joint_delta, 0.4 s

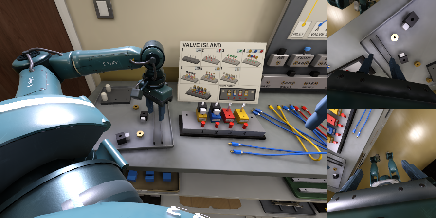R joints 126 25 -89 102 -54 98 -100, 349 -51 1206, 0 0 -100, 0 -100 0, 110. L joints 93 85 -86 128 -85 96 45, 330 348 1015, 0 0 -100, -3 100 0, 46. Torso joints 411. Base. Head 46 40. Camera 89 61 1349, 54 55 -64, 72 -70 0

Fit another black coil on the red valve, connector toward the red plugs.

R500500500500499500500500 L516717453601476483224500 B500500500 E499500
